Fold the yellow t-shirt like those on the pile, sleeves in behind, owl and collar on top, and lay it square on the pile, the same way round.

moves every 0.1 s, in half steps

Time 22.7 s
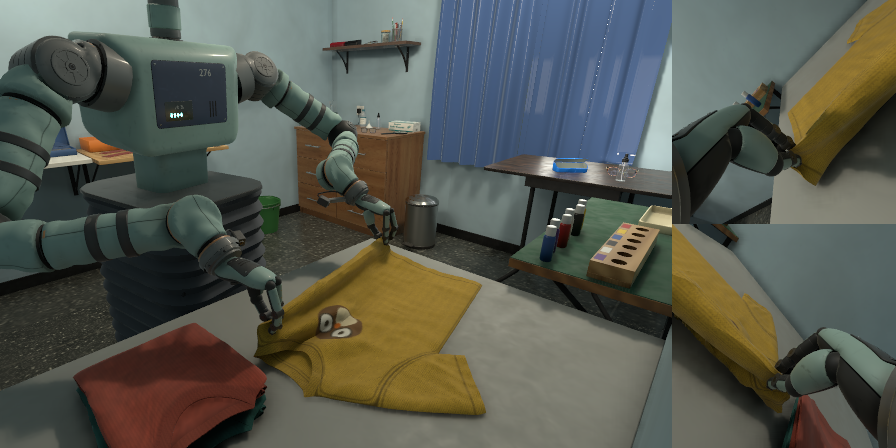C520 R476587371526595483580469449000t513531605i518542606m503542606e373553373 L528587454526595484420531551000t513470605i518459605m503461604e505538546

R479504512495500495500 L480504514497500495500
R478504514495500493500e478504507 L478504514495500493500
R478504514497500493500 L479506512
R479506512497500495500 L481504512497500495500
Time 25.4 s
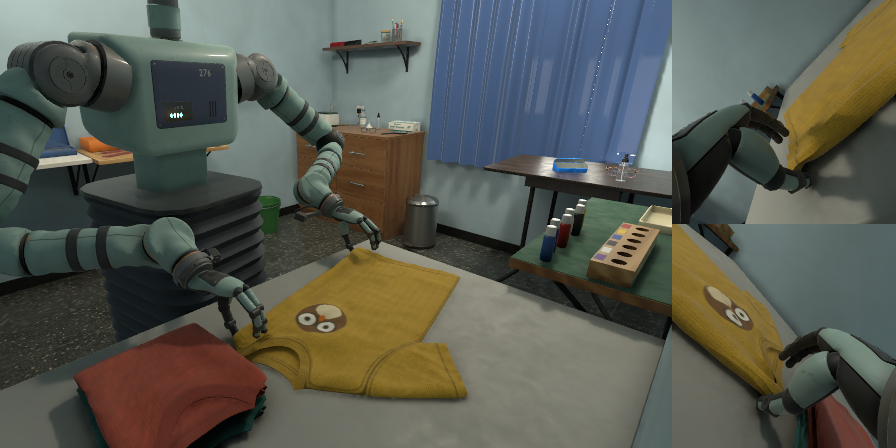C520 R464594379536591478577458451051t513507605i518571606m503571605e358557382 L517594461536591478424542549051t512493605i518429605m504429605e495545554

R496488501 L497488503
R495484503 L495484503500500502500
R495482503502500502500 L495482503502500502500
R498480502503500505500 L498480502503500503500
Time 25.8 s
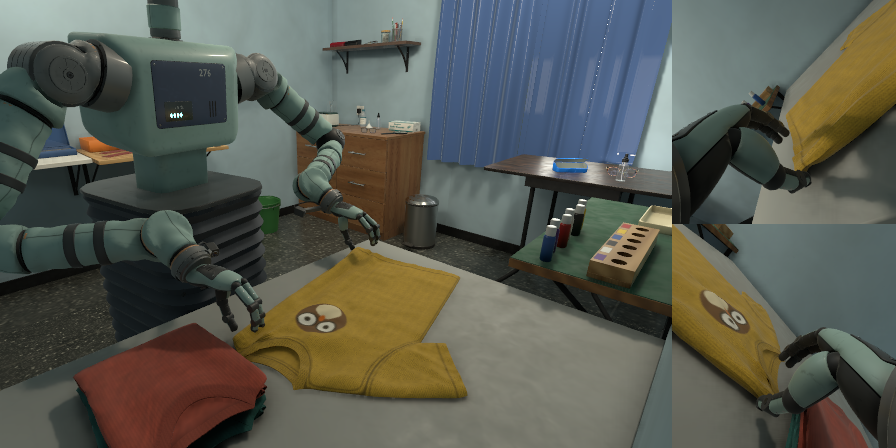C520 R464591379534591478577459451050t513508604i518571605m503571605e358556382 L516591462534591478423541550050t513492604i518429605m504429605e496545555

R500476500503500505500e510492484 L500476500503500505500
R502474500505500507500e512490482 L502472500505500507500
R502472500504500509500e514492485 L500472498504500509500
R500480500 L500482498503500505500
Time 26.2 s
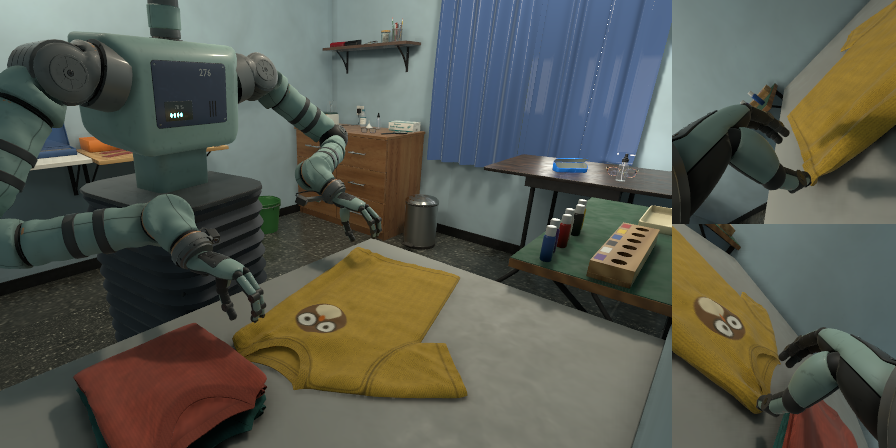C520 R464586379530594481579465450050t513508604i518571605m503571605e360554378 L516586461529594481421535551050t513492604i518429605m504429605e498542555

R498492502502500502500 L498492500
R498496502 L498496502
hold
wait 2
L500498502
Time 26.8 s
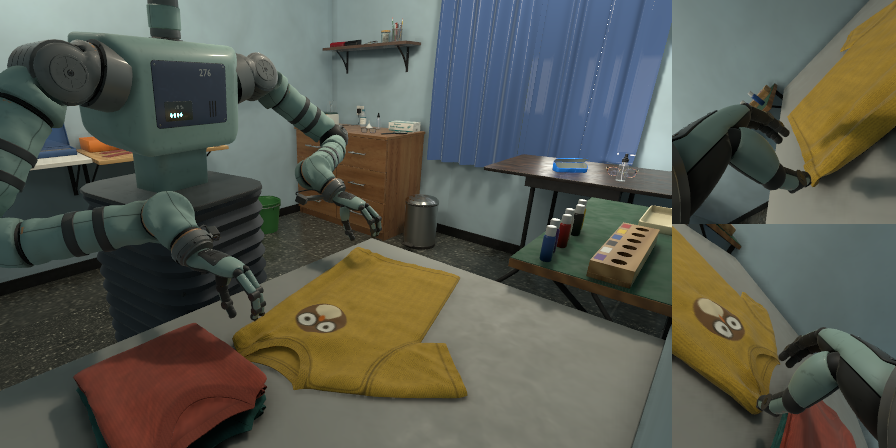C520 R464586379529594481579466450050t513508604i518571605m503571605e361554378 L516586461529594481421535551050t513492604i518429605m504429605e498542555

hold
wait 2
R502496498 L504496499502500502500
R510492494502500502500 L510492494
R519490490505500505500 L517488489503500505500
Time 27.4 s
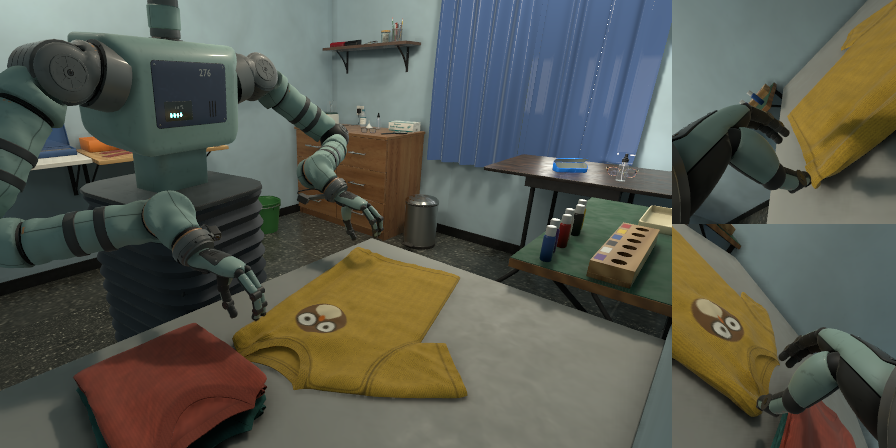C520 R465586378528594482580467450050t513508604i518571605m503571605e362554377 L517586461528594482421534551050t513492604i518429605m504429605e499541554

R528486486505500507500 L524486485504498509500e525484479
R537484482506500510500 L533484479506498512500e531478472
R544486477508500512500 L541484474508500512500
R547488474508500512500 L543488473508500512500
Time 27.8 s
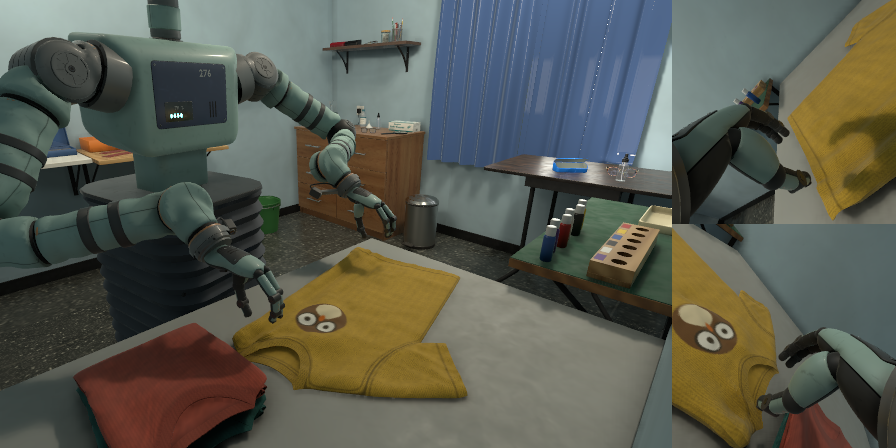C520 R473584374521597487582475448050t513508604i518571605m503571605e372553373 L525583456521597487418525552050t513492604i518429605m504429605e505537549

R547492474508500512500 L543494473508500512500
R547496474508500510500e559484483 L545496471508500512500
R549500474508500510500e559482485 L545498471508500512500
R549504474508500510500e559484491 L545502471506500512500
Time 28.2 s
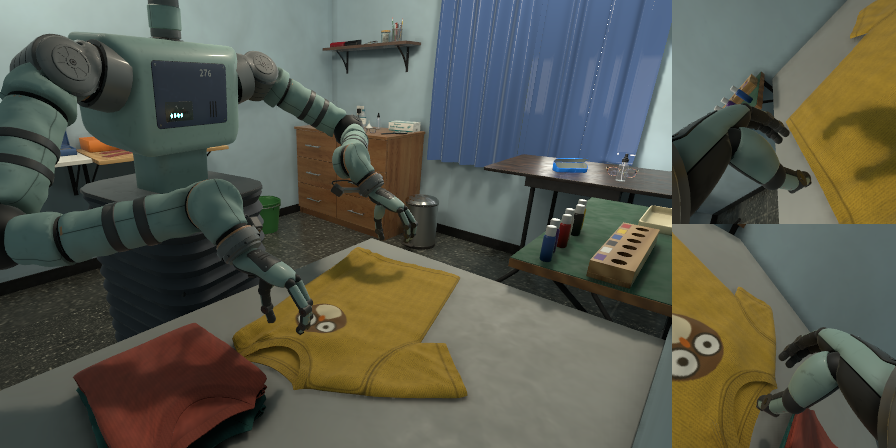C520 R483584368512599493583486447050t513508604i518571605m503571605e385550370 L535584450512599493416514553050t513492604i518429605m504429605e510533540

R549506474506500510500e561484495 L545506471506500510500
R547510474506500512500 L545510473506500510500
R547514476506500510500 L543514473506500510500
R542514479505500507500 L538514476505500507500
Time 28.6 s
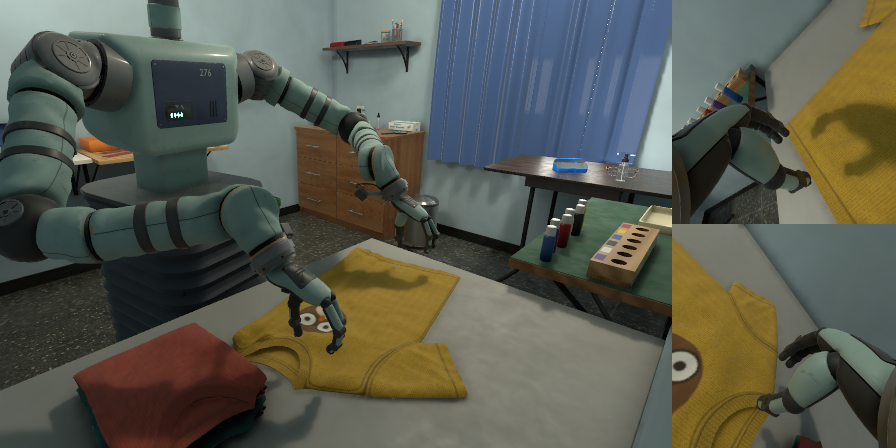C520 R494587363504600498584496446050t513508604i518571605m503571605e398547369 L545587444503600498416504553050t513492604i518429605m504429605e513531531

R533512483503500505500 L531512482503500505500
R521508488502500502500 L519508488501500504500
R512504492502500502500 L512504494502500502500
L504500499
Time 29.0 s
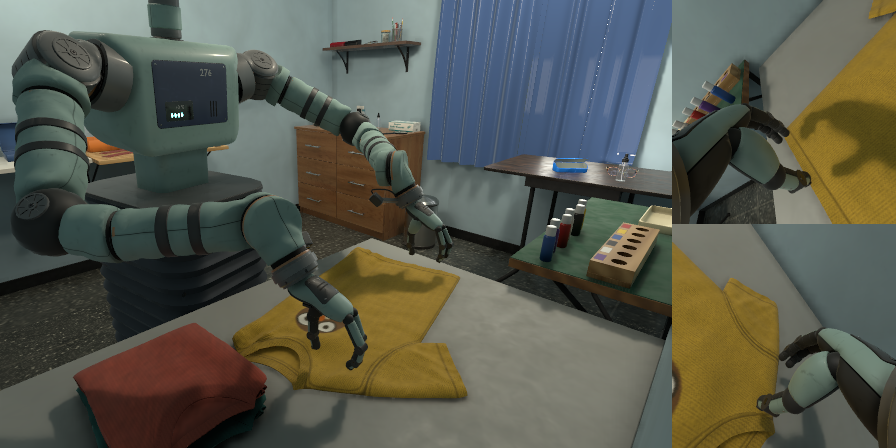C520 R500590359500600500584500446050t513508604i518571605m503571605e405545370 L550589441499600500416499554050t513492604i518429605m504429605e513531525

L500498500
hold
hold
R498498502 L498498502
R498502502 L498502502
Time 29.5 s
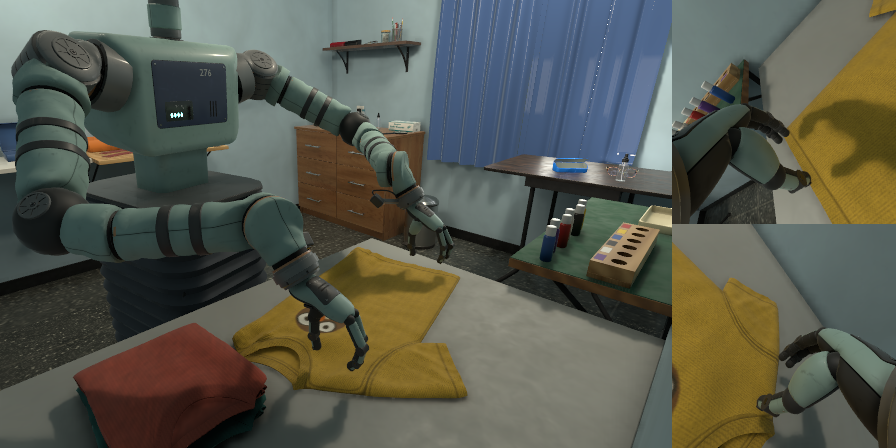C520 R500590359500600500584500446050t513508604i518571605m503571605e405545370 L550590440500600500416500553050t513492604i518429605m504429605e513531525

R498506502 L498506502
R498508502 L496508501
R498514502 L494512501
R498518502 L494518501
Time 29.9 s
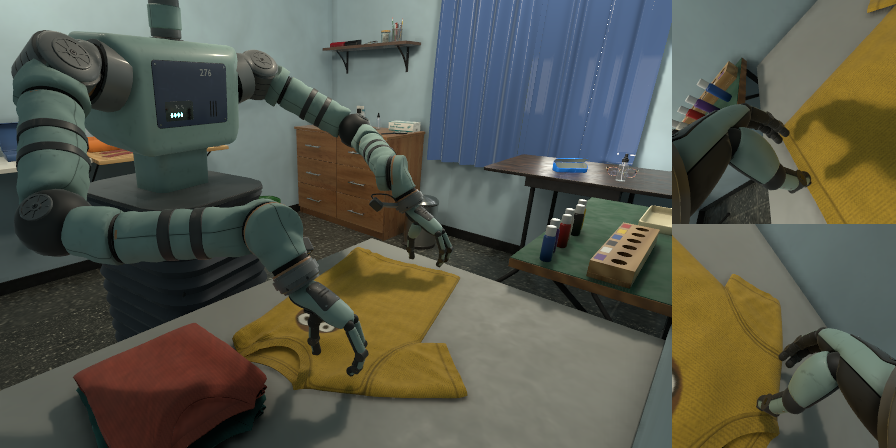C520 R500593359500600500584500446050t513508604i518571605m503571605e405546371 L550592440500600500416500553050t513492604i518429605m504429605e513532524

R498518502 L494520501
R496516501 L496518501
R495514503 L496514501
R497512503 L495510503
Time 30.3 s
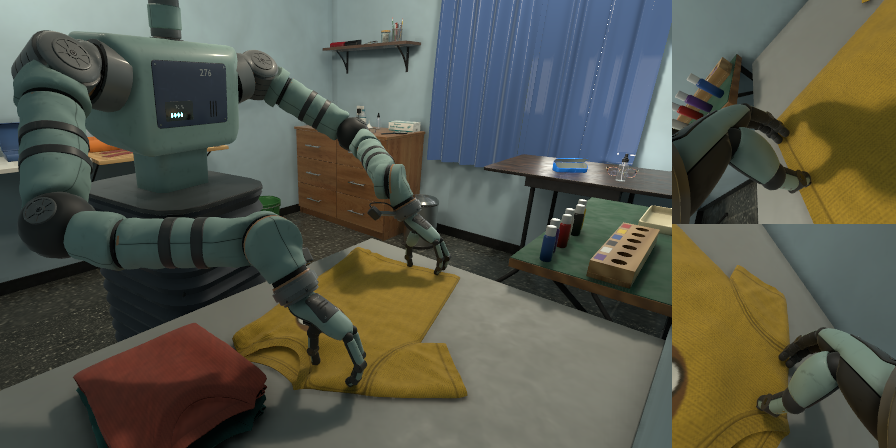C520 R499597360500600500584500446050t513508604i518571605m503571605e405547372 L549597440500600500416500554050t513492604i518429605m504429605e511534524

R498508502 L496506501
R498504502 L498504502
L498502502e503496497
L498502502500500500500
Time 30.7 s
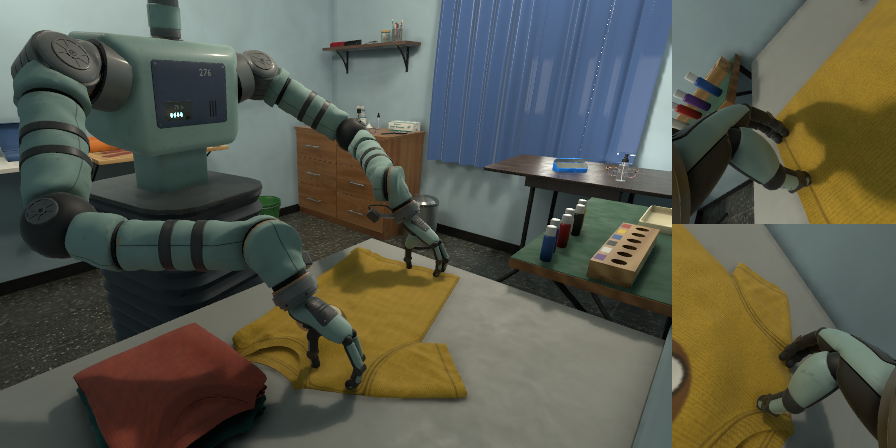C520 R499598360501600500584499446050t513508604i518571605m503571605e405547373 L549598441500600500415500553050t513492604i518429605m504429605e511534523

hold
hold
R495500503t500505500i500495500m500495500 L495502503t500495500i500505500m500505501
R493500505
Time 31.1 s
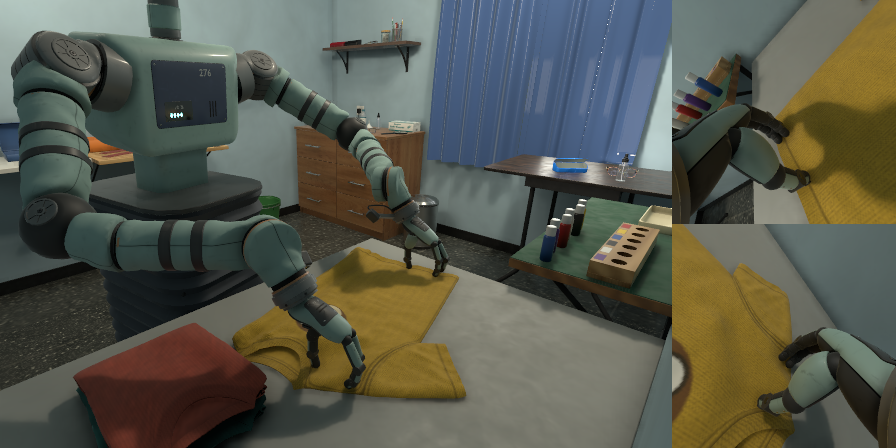C520 R499598360501600500584500446046t513510604i518569605m503569605e405547372 L548598441500600500415500553047t512490604i518431605m504431605e511534524

R493502505t500505500i500495500 L493502505t500495500i500505500
R493502505t500504500i500495500m500495500 L492502506t500496500i500505500m500505500
R493500505t500504500i500495500 L492502506t500496500i500505500m500505500
R493500503t500504500i500495500m500495500 L493502505t500496500i500505500m500505500
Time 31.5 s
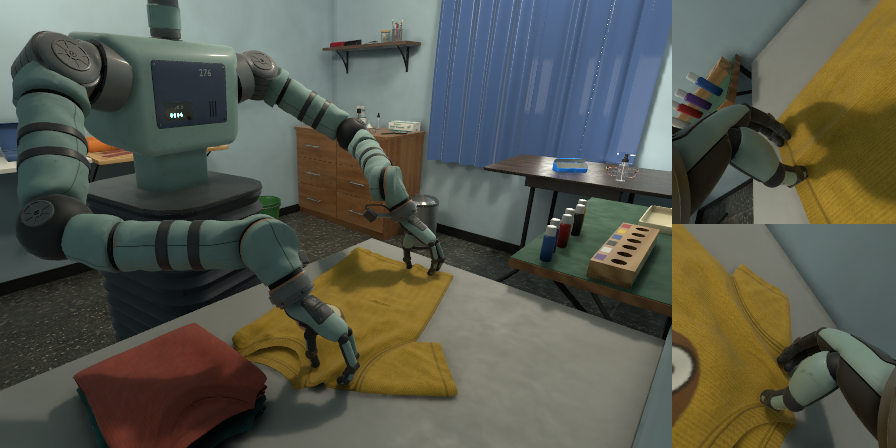C520 R498598361501600500584500446036t513515604i518564605m503563605e404548372 L547598441500600500416501554036t512485604i518436605m504436605e511535525

R493502503t500504500i500495500m500496500 L493502505t500496500i500505500m500505500
R493502505i500495500m500496500 L492502506t500496500i500505500m500505500
R493502505t500504500i500495500m500496500 L492502506t500496500i500505500m500505500
R493502505t500503500i500495500m500496500 L493502505t500497500i500505500m500504500
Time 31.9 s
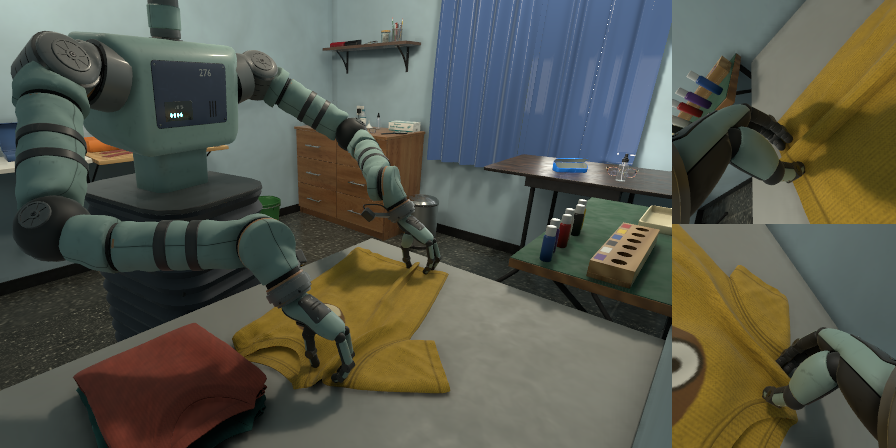C520 R497598362501600500584499446027t512519604i518559605m503559605e403548372 L546598442500600500415500553025t512479604i518441605m504442605e511535526

R491502504t500503500i500495500m500496500 L493502505t500497500i500505500m500504500
R491502504t500503500i500495500m500496500 L492502506t500497500i500505500m500504500
R491502504t500503500i500495500m500496500 L492502506t500497500i500506500m500504500
Rt500503500i500495500m500496500 L493502505t500497501i500506500m500504501
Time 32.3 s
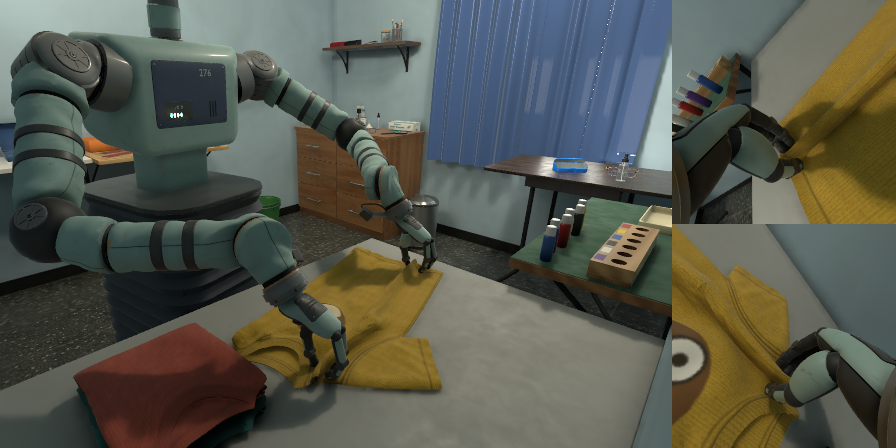C520 R496598362501600500584499446017t512524604i518553605m503554605e401549372 L545598443500600500415500553016t513476604i518447606m504447605e511535527

R493502503i500495500m500496500 L493502505t500497501i500506500m500504501
R491502504t500503500i500495500m500496500 L493502505t500496500i500506500m500504500
Ri500495500m500496500 L493502505t500495500i500506500m500505500
Rt500503501i500495500m500496501 Lt500495500i500506500m500505500
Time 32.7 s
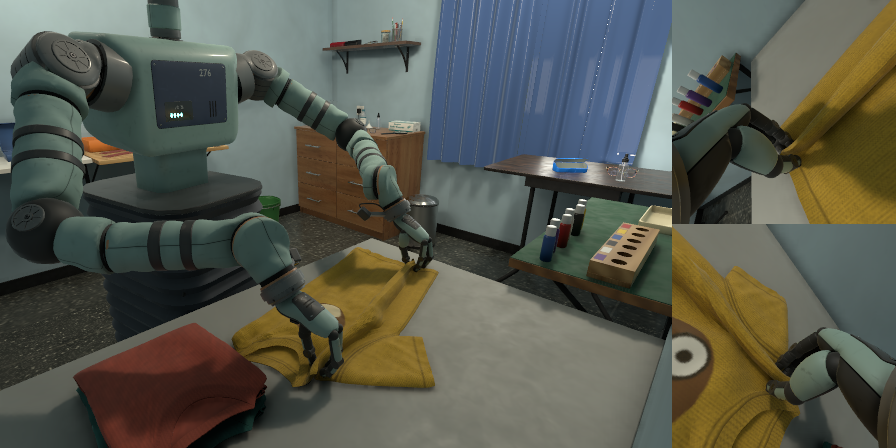C520 R495598363501600500584499446009t513527604i518548605m504549605e400549372 L544598443500600500415500553006t513471605i518453606m504452605e511535527

Rt500503501i500495500m500496501 Lt500495500i500507499m500505500
Rt500504500i500495500m500495500 Lt500494500i500507498m500505500
Rt500506500i500494499m500494500 Lt500493500i500507498m500506500
Rt500507500i500494499m500494500 Lt500497499i499502499m500506499
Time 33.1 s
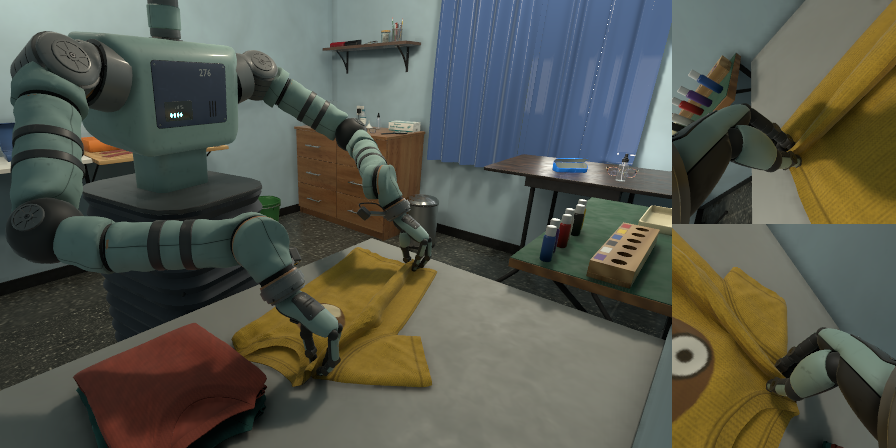C520 R495598363501600500584499446003t513529605i518544606m503544606e400549372 L544597443500600500415500553002t513470606i519456606m504455607e511535527

R498502500t500504499i500494498m500494499 Lt501488496i499507498m500504498
R498500500t501511497i499493498m500496498 L499500504t503471488i497518492m500510495
R496494501t503527488i497483492m501490494 L497494503t505458477i496525486m501514492
R491486502t505540478i496475486m501486492 L495486505t506455472i496528483m502516491
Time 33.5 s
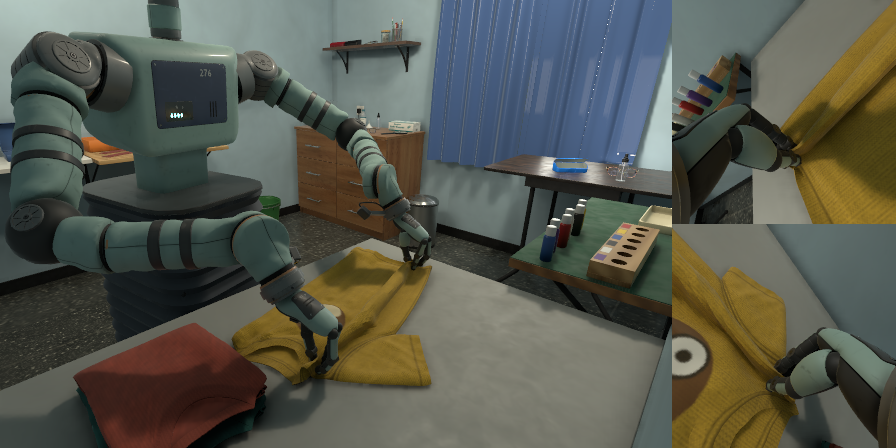C520 R494597363500600500584500446001t513529605i519542606m504542606e400549372 L544597444500600500416500553000t513469606i518458606m503459605e511535528

R489476504t506543473i496472482m501484490 L492476506
R486466507i495472483 L490466510t506456472m502512492
R484460509e493488486 L487460511
R482460508m501484490 L485460513
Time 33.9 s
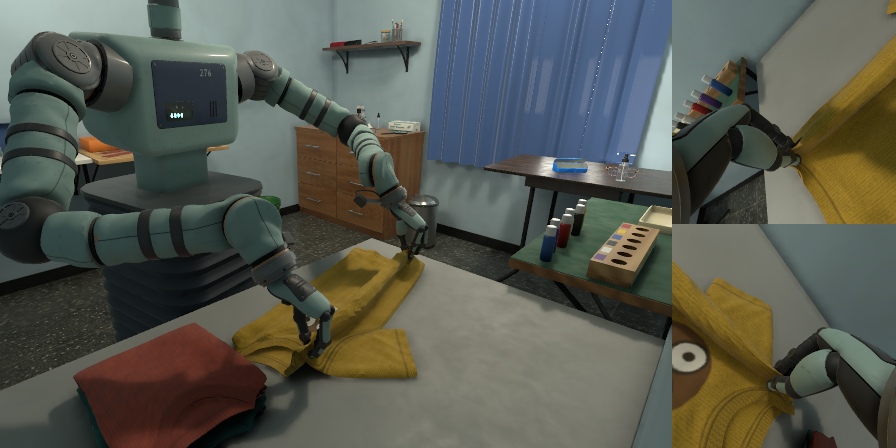C520 R492590364501600500584499446000t513530605i518542606m504542606e397548370 L541590446500600500415500553000t513469606i518458606m503460605e512533531

R481462510 L481464512
R480464514 L478466514
R478464514 L478464514
R477466513 L478464516
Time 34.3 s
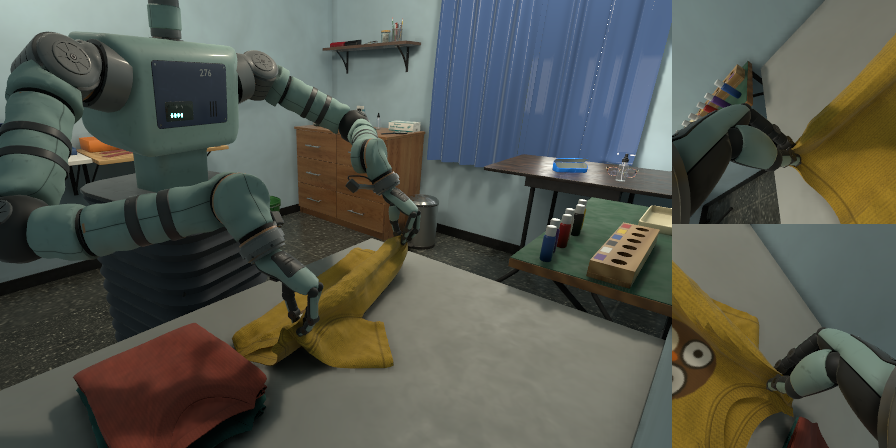C520 R487583367501600500584499446000t513530605i518542606m503542606e394547368 L537583448500600500415500553000t513469606i518458606m503460605e513530535

R476466515 L476466515e507482514
R476466515 L476466515
R476466515 L477466513
R476466515 L477466513
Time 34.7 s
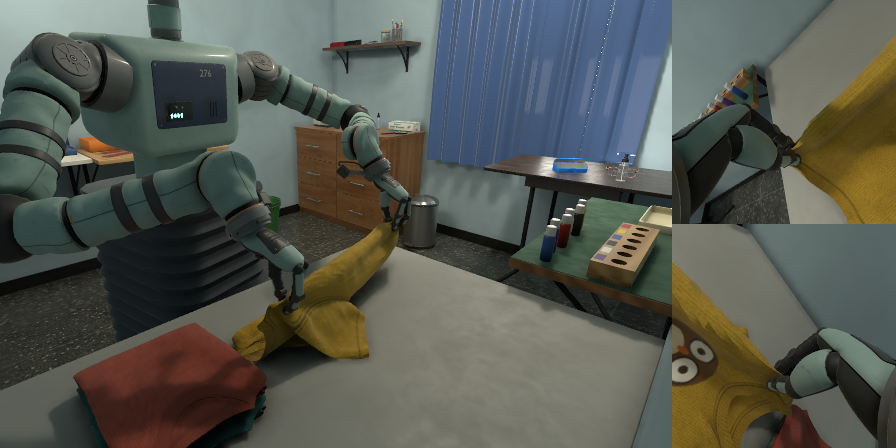C520 R482576370501600500584499446000t513530605i518542606m503542606e391546367 L532576451500600500415500553000t513469606i518458606m503460605e514527539

R476466515 L476466515
R476466515 L476466517
R476466515 L476466515
R476468515 L476468515
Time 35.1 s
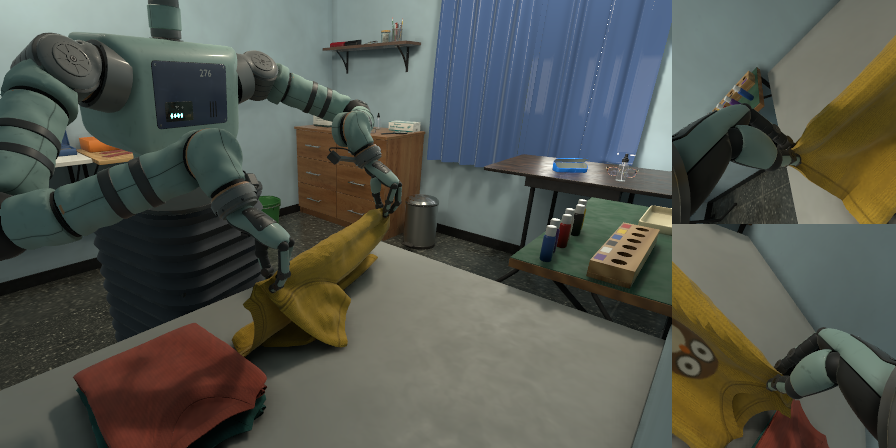C520 R477569373501600500584499446000t513530605i518542606m503542606e388545365 L527569455500600500415500553000t513469606i518457606m503460605e514523542

R476468515 L476468515
R476466515 L476468515
R474466515 L476468515
R474468517 L476468517
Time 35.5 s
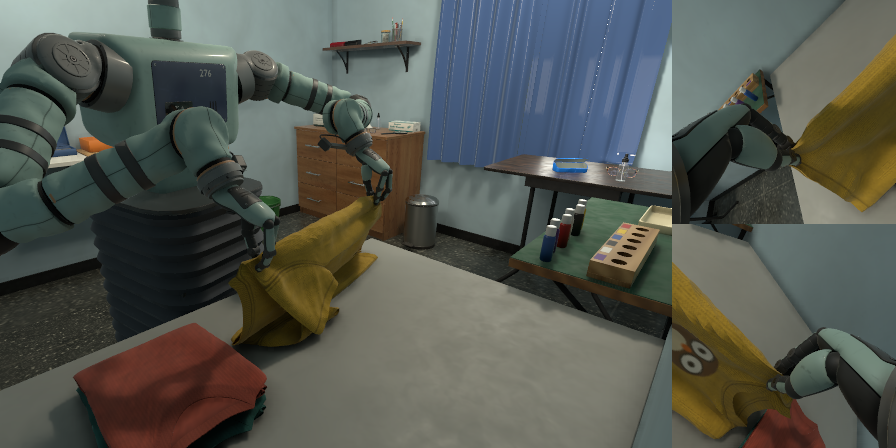C520 R472562377501600500584499446000t513530605i518542606m503542606e386543364 L522562458500600500415500553000t513469606i518457606m503460605e515520545

R476470517 L476468517
R478474514 L478472514
R483478511 L483478511
R488484508 L488484508
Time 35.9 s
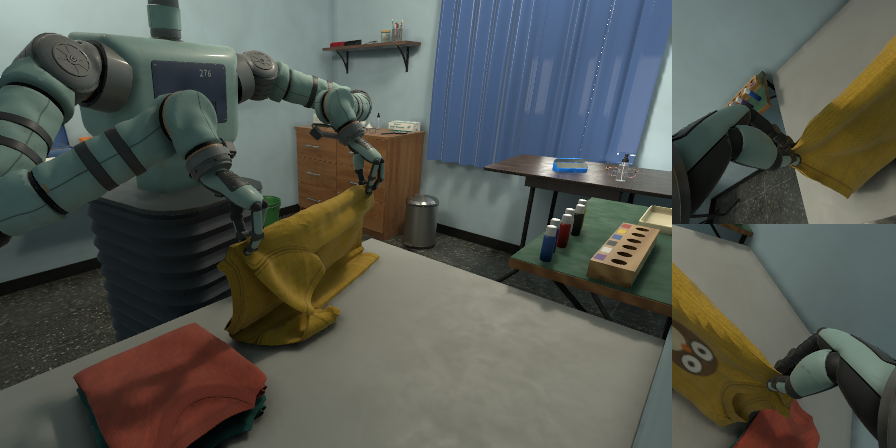C520 R468557379501600500584499446000t513530605i518542606m503542606e385541362 L518557461500600500415500553000t513469606i518457606m503460605e515516546

R491488504 L491490504
L495494503
hold
hold
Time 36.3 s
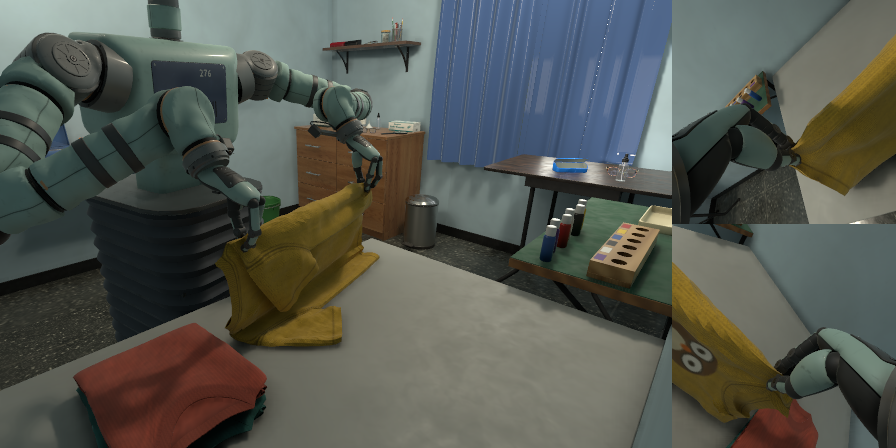C520 R467556379500600500584500446000t513530605i518542606m503542606e385540362 L517556461500600500415500553000t513469606i518457606m503460605e516516547

hold
hold
hold
hold
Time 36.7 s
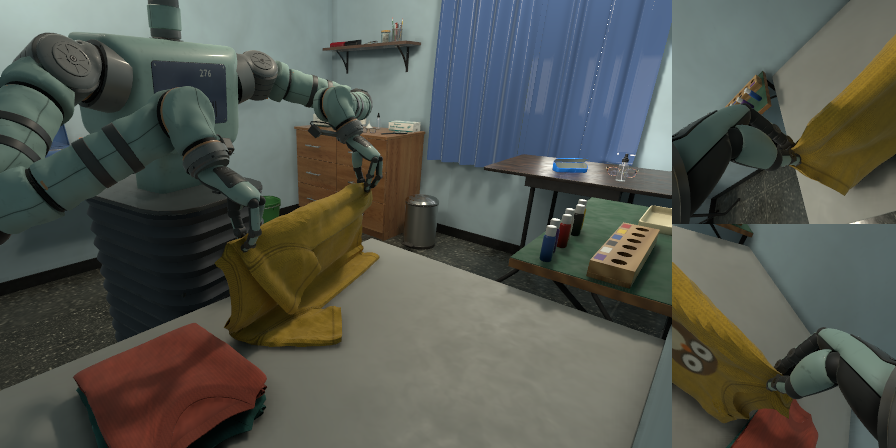C520 R467556379500600500584500446000t513530605i518542606m503542606e385540362 L517556461500600500415500553000t513469606i518457606m503460605e516516547

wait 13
R497496503500500502500 L495496503
R495494505 L493496505502500500500
R490494506502500502500 L490494506503500503500
R488494508503500505500 L488494508503500505500
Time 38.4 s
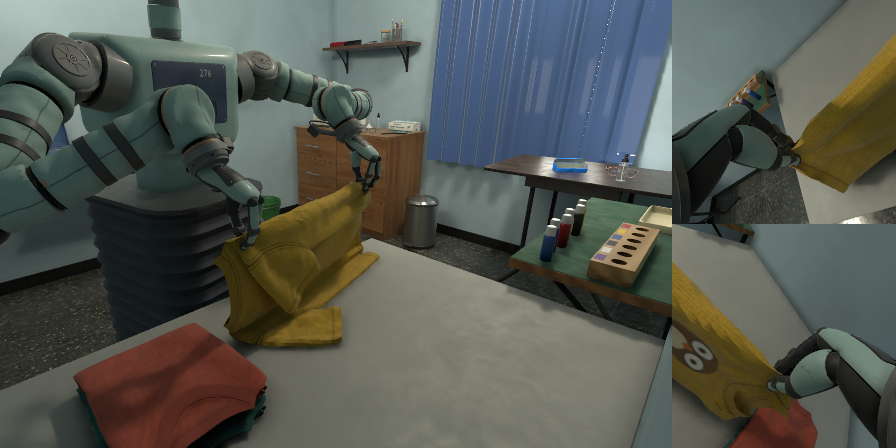C520 R467556380499600500584501446000t513530605i518542606m503542606e385540361 L516556462499600501415498553000t513469606i518457606m503460605e516515546

R486494509505500507500 L486494509505500507500
R483496511506500510500 L483496511504502509500
R481498510506500510500 L483498511504502509500
R481502512506500510500 L483502511506500510500
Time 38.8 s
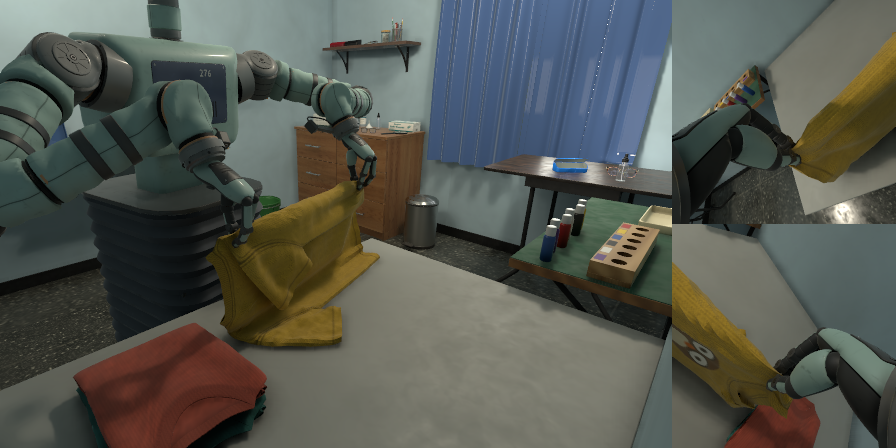C520 R463556382493600504584508447000t513530605i518542606m503542606e385537360 L513556464493600504416492554000t513469606i518457606m503460605e516513547

R483506511506500510500 L483506511506500510500
R488510508506500510500 L486512509506500508500
R493516505505500507500 L493518505506500508500
R500522500503500507500e502516511 L500520500505500507500
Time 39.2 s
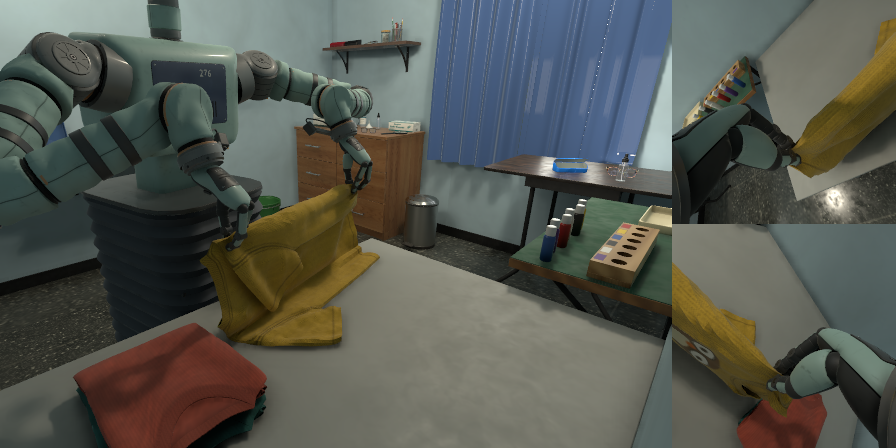C520 R460559384486599508583516447000t513530605i518542606m503542606e385537359 L510559465487599509417484553000t513469606i518457606m503460605e516514547

R505524497503500507500 L505522497503500505500
R507522495503500505500 L509522496503500505500
R512520492503500503500 L512522492
R514520491503500503500 L514520491502500502500
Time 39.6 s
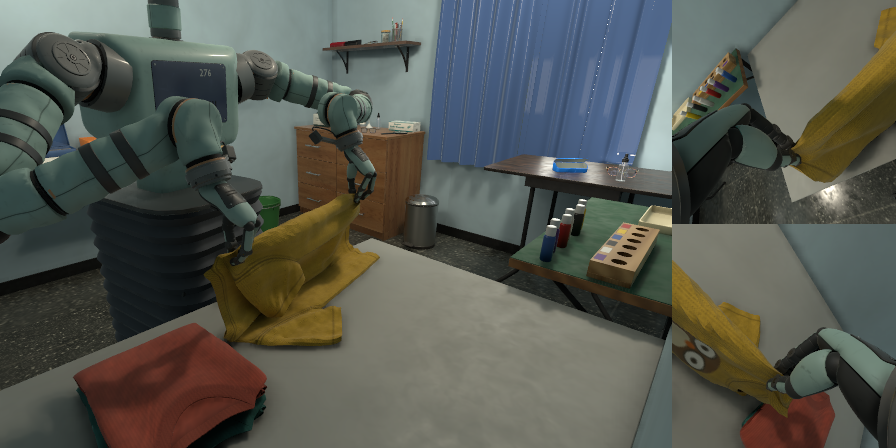C520 R463564383482598511583521448000t513530605i518542605m503542606e386540362 L512565464483598511418479553000t513469606i518458606m503460605e516517545

R517520489502500502500 L517518489502500502500
R519518488502500502500 L519518488501500504500
R519518488502500502500 L519520488502500502500
R519518488502500502500 L519518488502500502500
